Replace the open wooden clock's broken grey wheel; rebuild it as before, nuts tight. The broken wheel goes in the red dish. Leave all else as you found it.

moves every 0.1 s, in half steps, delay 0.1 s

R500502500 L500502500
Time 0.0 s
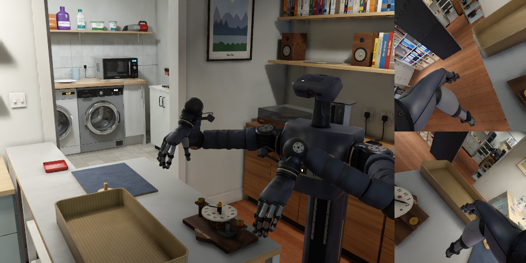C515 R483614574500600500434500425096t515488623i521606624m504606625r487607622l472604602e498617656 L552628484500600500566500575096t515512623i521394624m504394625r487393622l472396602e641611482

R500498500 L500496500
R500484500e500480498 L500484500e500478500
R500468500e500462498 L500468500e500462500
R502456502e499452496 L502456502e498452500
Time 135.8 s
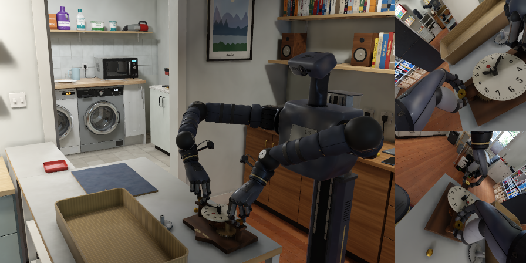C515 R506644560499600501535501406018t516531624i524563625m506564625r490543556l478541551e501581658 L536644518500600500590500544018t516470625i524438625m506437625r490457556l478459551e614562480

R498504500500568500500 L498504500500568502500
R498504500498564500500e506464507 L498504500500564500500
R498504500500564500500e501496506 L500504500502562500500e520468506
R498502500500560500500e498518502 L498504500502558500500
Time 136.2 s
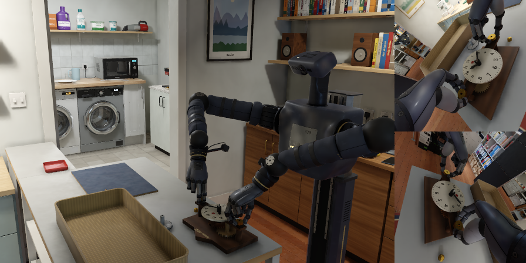C515 R506644559500600501486501401018t516531624i524563625m506564625r490543556l478541551e502575660 L537644518500600500600500495018t516470625i525438625m506437625r490457556l478459551e621559479

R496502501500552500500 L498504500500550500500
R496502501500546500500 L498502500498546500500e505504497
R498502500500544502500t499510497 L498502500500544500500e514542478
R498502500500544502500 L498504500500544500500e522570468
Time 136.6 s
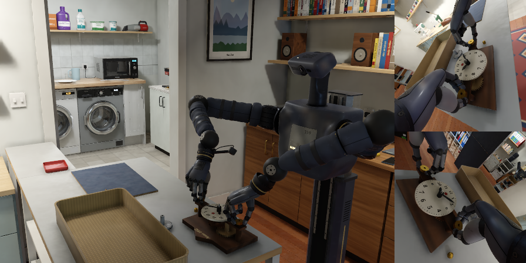C515 R505644560500600500451500413018t516530624i524563625m506564625r490543556l478541551e501577658 L536644518500600500592500461018t516470625i525438625m506437625r490457556l478459551e622560478

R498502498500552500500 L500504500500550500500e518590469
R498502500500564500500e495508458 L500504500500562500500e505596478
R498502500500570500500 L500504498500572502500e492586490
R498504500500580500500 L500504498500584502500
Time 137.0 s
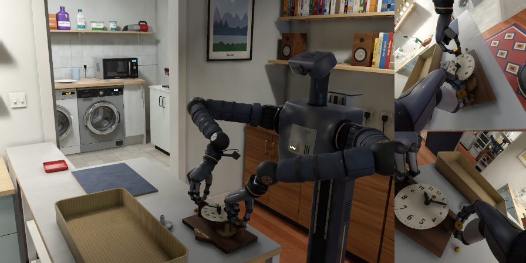C515 R505644559500600500418500443018t515530624i524562625m506564625r490543556l478541551e500579649 L536644518500600500565500424018t516470625i525437625m506437625r490457556l478459551e623580473

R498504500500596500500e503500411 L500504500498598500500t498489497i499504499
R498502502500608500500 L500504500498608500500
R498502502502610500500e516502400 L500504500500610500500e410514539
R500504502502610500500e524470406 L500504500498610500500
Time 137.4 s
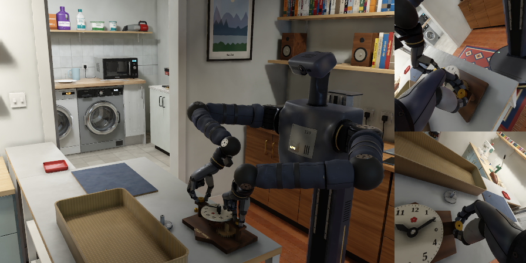C515 R505644559500600500402500518018t514530624i523562625m506564625r490543556l478541551e502580629 L536644518499600501493501400018t515469624i524437625m506437625r490457556l478459551e607587479

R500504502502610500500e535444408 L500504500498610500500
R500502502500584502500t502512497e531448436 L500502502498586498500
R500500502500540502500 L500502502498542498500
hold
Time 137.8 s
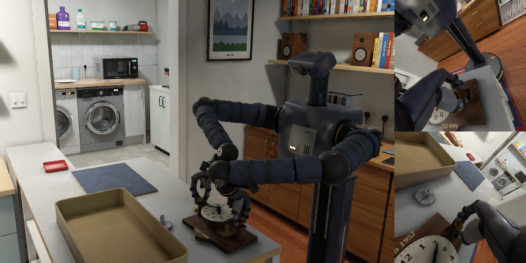C515 R505644559499600500429499570018t514530624i523561625m506564625r490543556l478541551e508572615 L536644518500600501438501421018t515470625i524438625m506437625r490457556l478459551e594587488

hold
hold
R502502502t501506499i500498499m500497499e504486499 Lt499494499i499502500m500504499
R502502502500492500500t499500500i500500501m500499500e506472501 L502502500498492500500t501500500i500501500m500501500
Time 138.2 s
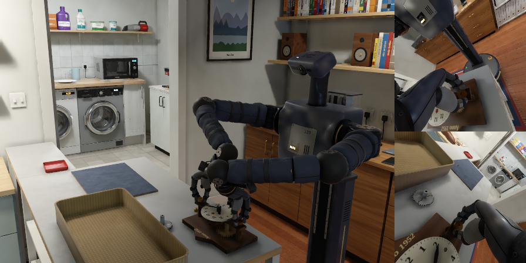C515 R505644559499600500429499570018t515529624i524562625m506564625r490543556l478541551e508571614 L536644518500600501438500422018t515470625i524438625m506437625r490457556l478459551e594587488

R502500502500456500500t500499500i500501500m500502500e502462518 L502502500498456500500t500501500i500499500m500498500
R502502502500416498500t500497500i500502500m500503500 L500502500500416500500t500502500i500497500m500497500
R502502500500398500500t499497500i500504500m500504500 L500502500502398500500t500503500i500495500m500496500e583496449
R500502500500396500500t499496500i500506500m500504500r500499502l500500501 L500500500500396500500t500505500i500494500m500496500r500501502l500501501
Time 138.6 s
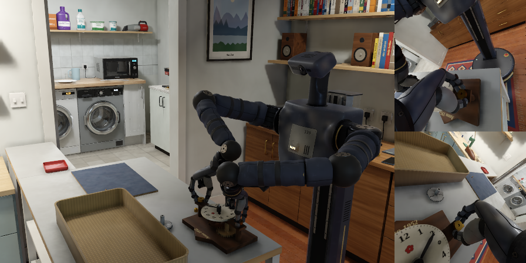C515 R505644559500600500403500524025t515526625i524565626m507567625r490543556l478541551e506565623 L536644518500600500486500401024t515473625i524434625m506433625r490457556l478459551e605587480

R500502500500396500500t500497500r500497503l500500503 L500500500500396502500i500496500r501503503l500502505e589478459
R500502502500398500500t500499500r500498506l500499503 L500502500500396502500t500502500r500502506
R500500502500408500500r500499504l501498505 L500500500502406502500r500501504e569462478
R500500500498418500500l501499503 L500500502502416502500l501500502e545442492
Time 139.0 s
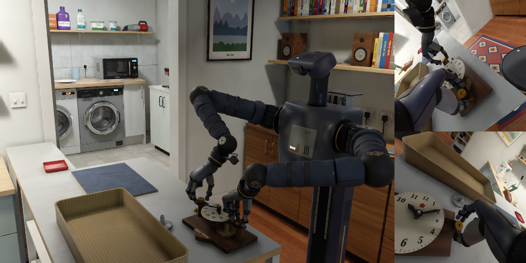C515 R506644559500600501413500451031t515524625i524570626m507569625r490540561l478540555e503564642 L536644518500600500558500419031t515477625i524431625m506431625r490460561l478461556e621581474

R500502500498426500500r500500502l500500503 L500502500500424500500r500500502l501500502
R498502500500434498500r500500502l500500502 L500502500500434500500r500500502
R498502500500440498500r500500502e504490538 L500500502500442502500r500500502l500500502
R498502500500444500500r500500502 L502502502500444500500r500500502e501470506
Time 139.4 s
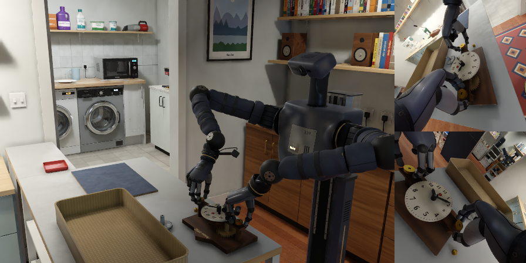C515 R506644559500600501449500414031t515524625i524570626m507569625r490540564l478540558e504564653 L536644518500600500591500458031t515477625i524431625m506431625r490460563l478461558e625568475

R500502500500446500500r500500502l501500501 L502502500502444500500r500500502l500500502e503508497
R500502500500448500500r500500502 L500504500502444500500r500500502e504532491
R498500498500448500500e499508513 L498502498500446500500e496540493
R498502498500448500500l500499501e490544521 L498502498498448500500
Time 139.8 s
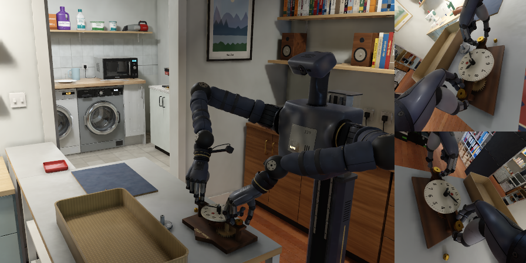C515 R505644559500600501487501401031t515524625i524570626m507569625r490540566l479540559e504563656 L537644518500600500600500498031t515477625i524431625m506431625r490460566l478461560e625574474

R500504500500444500500e485574526 L498500500500444500500
R500504502500438500500e486588518 L498500502500438500500
R500502502500434500500e489586505 L500502500500436500500
R500502500500426500500e491582479 L500504500500428500500
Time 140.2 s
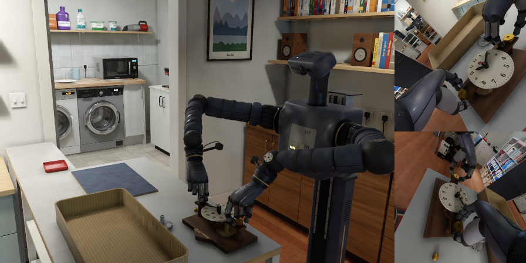C515 R505644559500600501532501405031t515524625i524570626m507569625r490540566l478539560e501581658 L536644518500600500591500542031t515477625i524431625m506431625r490460566l478461560e617575476

R500504500500410500500 L500504500500412500500
R500504500500398500500 L500504500500400500500
R500500498500396500500 L498502500500396500500e416506546
R502502498500396500500 L500504500502394498500e421502551
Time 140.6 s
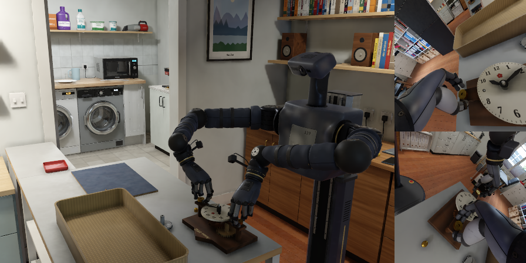C515 R505644559500600500587500450031t515524625i524570626m507569625r490540566l478539560e500591644 L536644518499600500540500592031t515477625i524431625m506431625r490460566l478461560e601577484

R502502500500394500500 L502504502502394498500e427472559
R500502500500414502500 L500502502500416498500e443458556
R500500500500456502500 L498498500498456498500
hold
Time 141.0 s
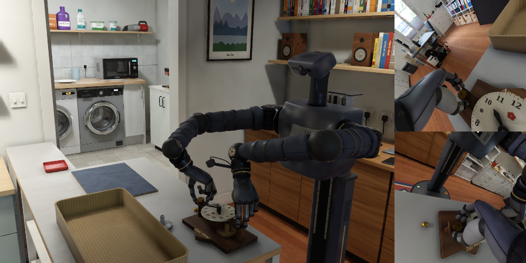C515 R506644559501600499600499507031t515524625i524570626m507569625r490540566l478539560e502591628 L536644518500600499482500598031t515477625i524431625m506430625r490460566l478461560e589573494

R500502500
hold
Rt500506500i500494500m500496500 Lt500493499i499505500m500505500
R500504502502500502500 L502504498
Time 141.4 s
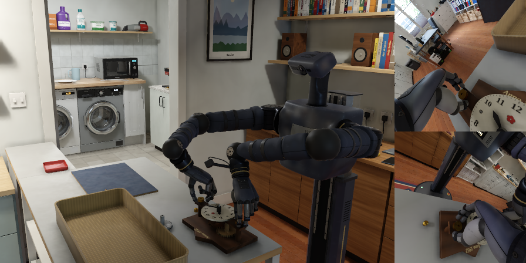C515 R505644559500600500600500508028t515525625i524568626m507568625r490540566l478539560e502591628 L536644518500600500482500598028t515475625i524432625m506432625r490460566l478461560e589573494

Rt500506500i500494500m500495501 L502504498502500500500t500494500i500505500m500505500e504490499
Rt501500499i500494499m500495500 Lt500501500i500505500m500505500
Rt501500499i500494500m500495500 Li500505500m500505500
Ri500495500m500499500 Li500505500m500505500
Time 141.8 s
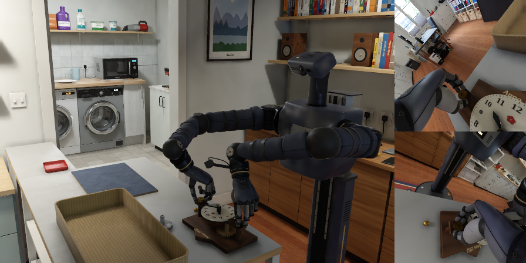C515 R506644560500600501600500508020t515526624i524561626m507563626r490540566l478539560e502591628 L536644518500600500482500598021t515474625i524438626m506438626r490460566l478461560e589572494

Rt501505499i499500499m500499499l501500499 Lt500495499i500500499m500501499
Rt501510498i499499498m500497498r500500498l501501498 L500502502t501489498i499501499m500501499r500500498l501500499
R500502500498520500500t501511498i499498499r500500497l501500497e495490522 L500502502500520500500t501485497i499503499m500503498r500500497l501500497
R500502500498562500500m499496499r500500497l501500497 L500502500500562500500i499505499m500505498r500500497e532482476
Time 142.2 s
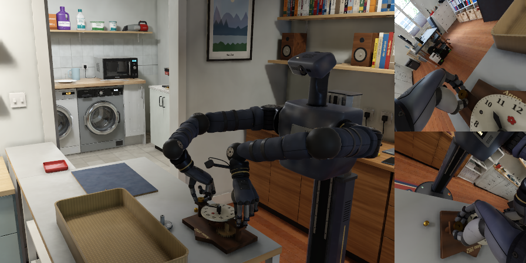C515 R505644560500600500600500502019t515528624i524561625m507563625r490540564l479539558e502590630 L536644518500600501488500599019t516472624i523438625m506438625r490460564l479461558e590572493

R502500500500594500500t500509498i499496499r500500497 L502500500500594502500t500488497r500500497l501500497
R502502500500604500500t500510498i499495498m499494498r500500497l500500497 L502502500500604502500r500500497e568476454
R500502500498604500500t501511497i499494498r500500497 L502502500498604500500t499489497i499506498r500500497l501500498
R500502500498602500500r500500497l500500498 L502502500498602500500r500500497l500500498e584492453
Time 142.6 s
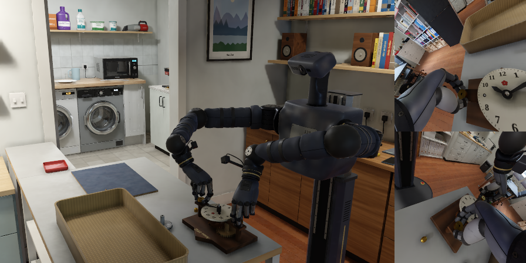C515 R506644560499600501574501433018t514529624i523561625m506563625r490540561l479539555e500588649 L536644518500600500558500582018t516471624i524438626m506438625r490460561l479461555e603568484

R500500500498594500500r500501497l500501498 L502502500500596502500
R500500500498582500500l500501498e508454545 L502502500500584502500r500499497l500500498e575498467
R500502500500572500500 L502502500500574500500
R500502500500568500500m500493497r500501498l500501499 L502500500500568500500
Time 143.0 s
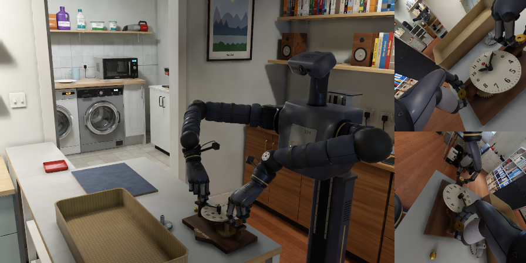C515 R506644559499600501520501402018t514529624i524561625m506563626r490541558l479540552e501580660 L536644518500600500595500530018t516471624i524438625m506438625r490459557l479461553e618568477

R500502502500564500500 L502502500502564500500m500506497r499499499l500499499e536478494
R500502502500562500500e501492506 L504502499502562500500
R500502502500562500500r499502499l500501499 L504502499500562500500
R500500500500560500500 L502502498500558502500r500498499l500499499
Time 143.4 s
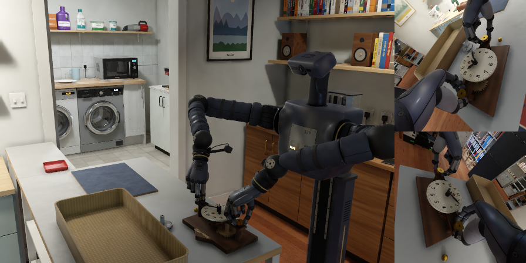C515 R506644559500600500473500404018t514530624i524561625m506563625r490542556l478541551e502578660 L536644518501600500598499482018t516470624i524437626m506437625r490459557l478460552e623564476

R500500500500556500500 L500500498500554502500e512522491
R500500500500554502500 L500500498500552502500e514556482
R500500500500554502500 L500502498500554500500t498491498l500499500e512574481
R500502500500564500500 L500502498500564500500e499586488
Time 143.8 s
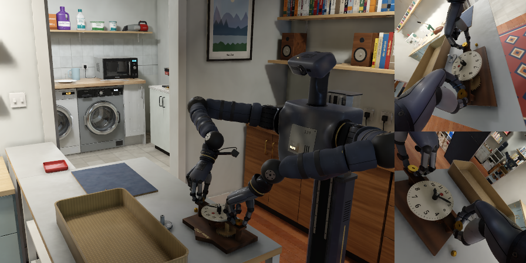C515 R506644559499600500436500423018t515529624i524561625m506563625r490543556l478542551e501578655 L536644518500600500583500445018t516471624i524437625m506437625r490457556l478458551e625575473

R500502500500576500500 L502500498500576500500
R500500500500586500500 L502500498500586500500e461564507
R498502500500596500500 L502502498500596500500
R498502500500602500500e510504406 L502502498502604500500e423524532
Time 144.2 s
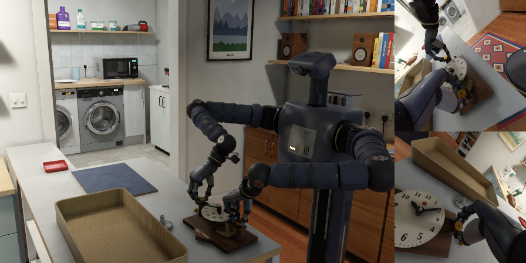C515 R506644559500600500403500477018t515529624i524561625m506562625r490543556l478542551e501580639 L536644518500600499534500406018t515470624i524438625m506437625r490457556l478458551e617589475

R500502502502604500500e514490409 L500502500502606500500
R500502502502604500500e526462406 L500502500500604500500
R500502502502604500500e536438412 L500500500498604500500e414488554
R500500502500588502500e535442429 L500500500498588498500
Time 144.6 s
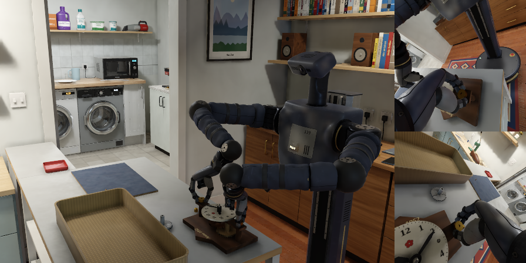C515 R506645559500600500416500554018t515529624i524561625m506562625r490543556l478542551e506573619 L536644518499600501456500410018t514471624i524438625m506437625r490457556l478458551e599590484

R502500500500548502500 L500500500500548498500
R502500500
hold
Rt500511498m500494498
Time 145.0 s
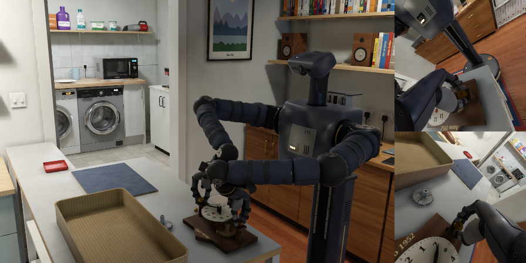C515 R506644559499600501429499570018t514529624i524561625m506563625r490543556l478542551e508570614 L536644518500600500438500421018t514471625i523438625m506437625r490457556l478458551e594589488

Lt501490497
hold
R500500502 L502498502
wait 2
R502500502t501509498i499496499m500495498 Lt501491498i500504499m500506498
R502500502500494500500t500504499i500498499m500498499 L502500500500494500500t500496499i500502499m500502499
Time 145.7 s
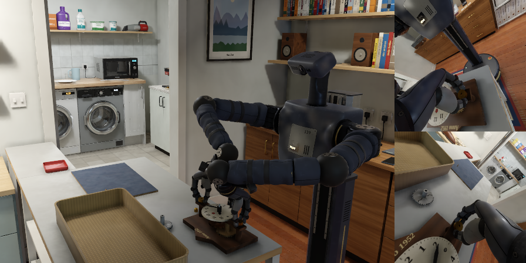C515 R506644559500600501429499570018t514529625i524561625m506563625r490543556l478542551e508570614 L536644518500600500438500421018t514471624i523439625m506437625r490457556l478458551e594589488

R502500502500456500500t500499500i500501500m500501500e495480524 L502500500500456500500t500501500i500499500m500499500
R502500502500416500500t500498500i500502500m500502500 L502500500498416500500t500502500i499498500m500498500
R502500502500398500500t499497500i500503500m500503500e486470565 L502500500500398500500t500503500i499497500m500497500e583494449
R502502500500396500500t499497500i500504500m500504500 L500502500500394502500t500504500i500496500m500497499
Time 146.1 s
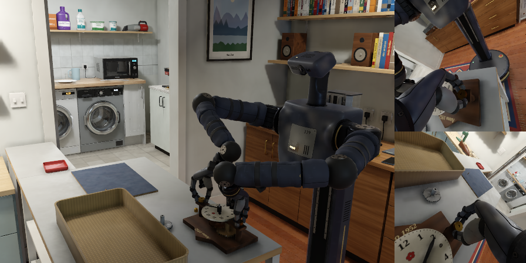C515 R506644559500600501406499534022t514526625i524563625m506564625r490543556l478542551e506566623 L537644518500600499476499403022t514473624i523436625m507434626r490457556l478458551e605589480

R500502500500396500500t500497500i500506500m500505500r500499504l501498502e485482587 L498502500500394502500i500494500m500496500r500502503l501502502
R500502502500398500500l500499503 L500502500502398502500t501502500i500496500r500501503l500501503
R500502502500408500500t501500500r500498507l501498506e492494590 L500500502502408502500i500498500r500502506l501502505e565462479
R500502500500420500500l500500504 L500500502500418502500r500500504e545444490
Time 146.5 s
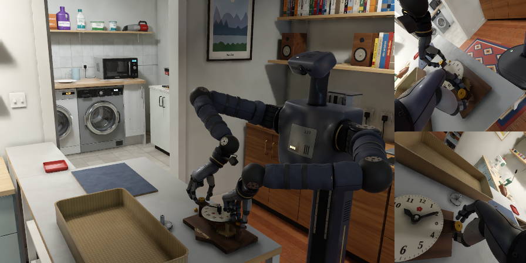C515 R506644560499600501409500458031t514523625i524569625m506569625r490542559l478540553e503564642 L536644518500600500551500414031t515476624i523431625m507430625r490458559l478459554e622584473

R500502500500426498500r500501503l500500502 L500502500500426500500r500500502
R498502500498432498500r500500502l500500502e503496557 L500502500502432500500r500500502l500500502
R498502500498438498500 L500502502502436500500
R500502500500440500500r500499502e509476523 L502502502500440500500r500500502l500500502e506486499
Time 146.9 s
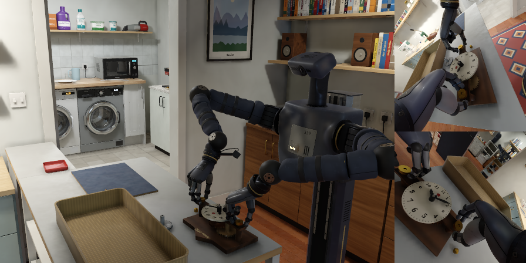C515 R506644560500600500445500417031t515524625i524570625m506570625r490541564l478540558e504564653 L536644518500600500589500453031t515476624i523431625m507430626r490459563l478461557e627574473

R500502500500444500500l501500501 L500502500500444500500r500500502
R500500498500448500500 L500504498500446500500
R498502500500450500500e500502510 L498502500500448500500r500501501l501500501
R498502500500450500500l500499501e490540521 L498502500500448500500r500501501
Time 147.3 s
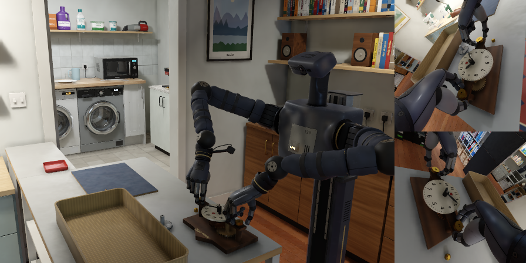C515 R506644559499600501483500401031t515524625i524570625m506570625r490540566l479540559e505561655 L537644518500600500600500494031t515476624i523431625m507430626r490459565l478461559e625575473

R500502500500446500500e483574526 L498502500500446500500
R500504502500440500500e484588520 L500502500500442500500
R500502502500436500500e487588507 L500502500500438500500
R500502500500430500500e490584484 L500502500500430500500
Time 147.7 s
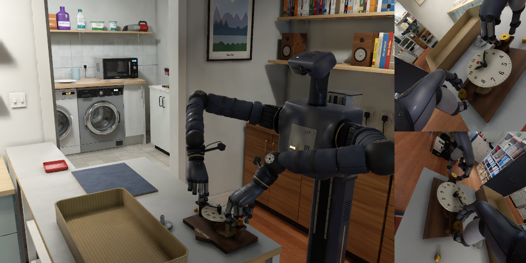C515 R506644560500600501525501403031t515524625i524570625m506570625r490540566l478539560e501579658 L537644518500600500593500536031t515476624i523431625m507430626r490460566l479461560e618575475

R500504500500414500500 L500502502500414500500
R500504500500400500500 L500504500502400498500e413502542
R500500498500394500500e498528410 L498502498500396500500
R502502500500394500500 L500504500500396498500
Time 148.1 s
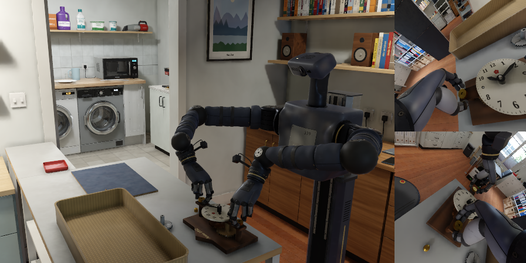C515 R506644560500600500580500440031t515524625i524570625m506570625r490540566l478539560e500590645 L536644518500600501550500586031t515476624i523431625m507430626r490460566l479461560e601576483

R502506500502394502500e510500397 L500504502502396498500e425482560
R500502498502412502500e511482411 L500504502502412498500e441454558
R500498500500452502500 L500498500500452500500
R500500502500486502500 L502498502500486500500
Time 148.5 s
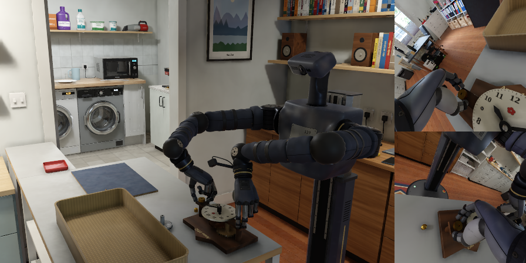C515 R506644559501600500600499505031t515524625i524570625m506570625r490540566l478539560e502590628 L536644518500600500484500599031t515476624i523431625m507430626r490460566l479461560e590572493

L502502502
hold
hold
hold
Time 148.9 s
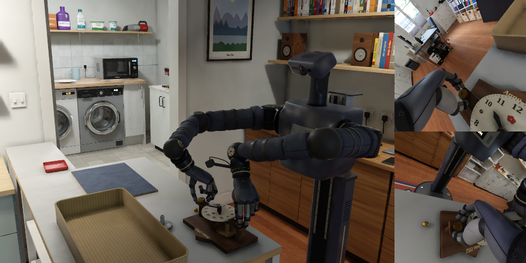C515 R506644560500600500600500508031t515524625i524570625m506570625r490540566l478539560e502590628 L537644518500600500482500598031t515476624i523431625m507430626r490460566l479461560e590572493

R498504500 L500504500
hold
hold
hold
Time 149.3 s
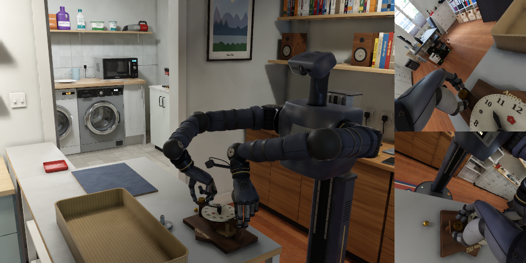C515 R506644560500600500600500507031t515524625i524570625m506570625r490540566l478539560e502590628 L536644518500600500482500598031t515476624i523431625m507430626r490460566l479461560e589573493

Rt500507500i500495500m500495500 L498502500t500495500i500505500m500506500
R502502500
Rt500506500i500495500m500494500 Lt500495500i500505500m500506500
Rt500503500i500495500m500494500 Lt500496500i500505500m500506500
Rt500501499i500495500m500499499 Lt500501500i500505500m500501500
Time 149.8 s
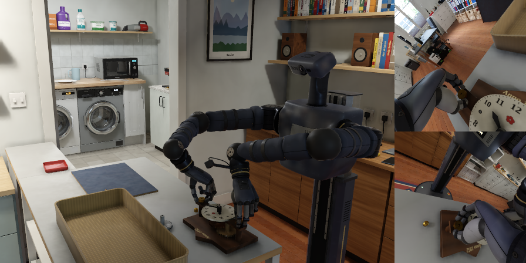C515 R506644559500600500600500507020t515529625i524564625m506565626r490540566l478539560e502590628 L536644518500600500482500598021t515472625i523436625m507436626r490460566l479461560e589573493

Rt500504499i500499500m500498499 Li500503500
Rt501510497i499498499m500496498r500500499l501501499 Lt500494498i500501499m499504498
R500502500500508500500t501514496i499496498m500494498r500500497l501500497 L500502500500506500500t501489498i499503499m499506498r500500497l500500498
R500502500500544500500t501511497i499496498m500495498l501500497 L500502500500544500500t501490498i499504498e523478485
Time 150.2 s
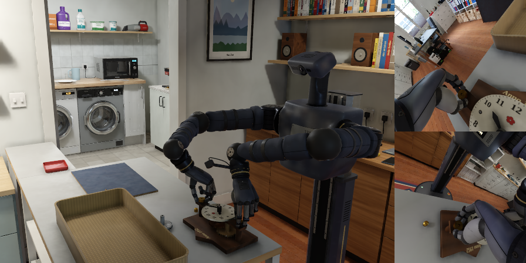C515 R506645559500600500600500505018t515530624i524563625m506564626r490540565l479539558e502590629 L536644518500600500484500599019t515472624i524438625m506438626r490460565l479461559e590573493

R502502500500582500500i499496499r500500497l501500497e487492581 L500502500498584500500t500492498m500505498r500500497l501500497
R502500502498600500500r500500497l501501497 L502500500498600500500r500500497e562476457
R500500500498604500500t501511497m499494498 L502500500500602500500t499491498r500500497l501500498
R500502500498604500500t502512497i499495499r500500497l500500498 L502502500500602500500t499490498i500504499m500505498r500500497l500500498e581488451
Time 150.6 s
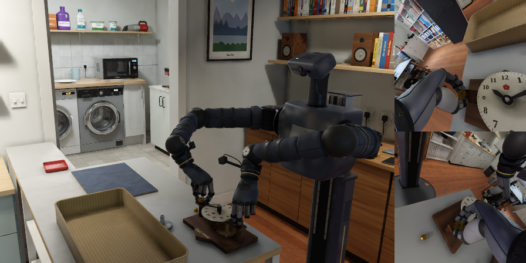C515 R506645560499600501580501439018t515531624i524564625m506564625r490540561l479540555e500587647 L536645518500600500552500586018t516472624i523439625m506438625r490460561l479461556e602568485

R500500500498600500500t501513497i499494498m500493498l500500498 L502500500500600502500t499488497i499505499m500506498r500500497l500500498
R500500498498586500500r500501497l500500498e507460552 L502500500500586502500i499505499l500500498e578496464
R500502498500572500500t501512497l500501498 L500502498500572500500m500507497r500499498l500499498
R500502500500568500500r500501498 L500502498500566500500t498490497i499506498l500499498
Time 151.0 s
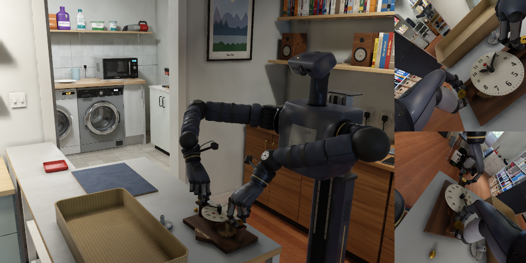C515 R506645560499600501526501403018t515531625i524563625m507564626r490541558l479540552e501580659 L536644518500600499594500535018t516471624i523438625m506437626r490460558l479460553e617568477

R500502500498564500500e508448506 L500502498502562500500e541488489
R500502500498562498500 L500502498502560500500r499499499l500499499e528472498
R500502500500560498500r500501499l500501499 L502502498502560500500
R500502500500560500500e501486485 L502502498502558500500
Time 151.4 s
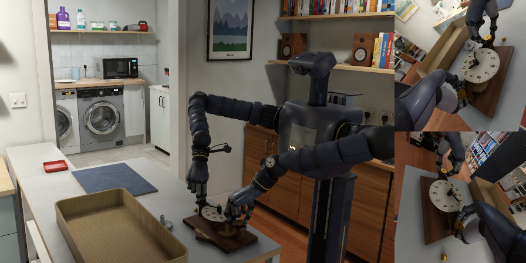C515 R506645560500600500479500402018t514531625i524563625m507564626r490541557l478541551e502572659 L536645518501600500599499488018t515471624i523438625m506437626r490459557l478459552e623565476

R500502498500558500500 L500500498500554500500r500499499l500499499e511504495
R500500498500554500500 L499500496500552500500e511538487
R500500498500552500500 L497502497502550500500e514564480
R500502498500556500500 L498502498502554500500e507576484
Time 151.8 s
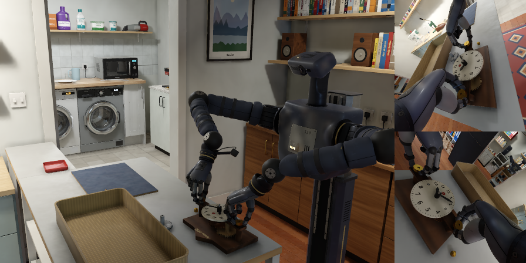C515 R506645560500600500441500419018t514531625i524563625m507564626r490542556l478542551e502572654 L536645518500600499586500450018t515471624i523438625m506438626r490458556l478458551e625572474

R500502500500570500500 L500500498500568500500e494590491
R500502500500580500500 L500500498500580500500
R500502498500590500500 L500502498502590500500
R498502500500598500500e508498408 L500502500502598498500
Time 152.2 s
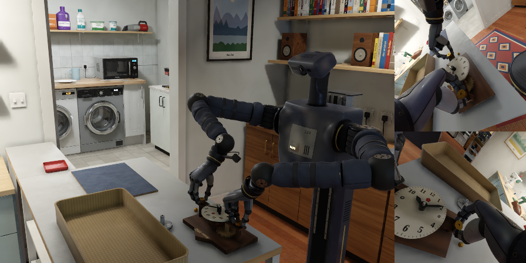C515 R506645559500600500406500466018t514531625i524563625m507564626r490542556l478542551e501573640 L536645518499600499544500410018t515471624i523438625m506437626r490458556l478458551e619587474

R498502500500604500500t503513496r499501500 L500500500500604498500
R498502500502606500500e516510414 L500500502500606500500
R500502502502604500500e525488419 L500502502500606500500e413498550
R500502502502604500500e533466421 L500500502500604498500e416486556
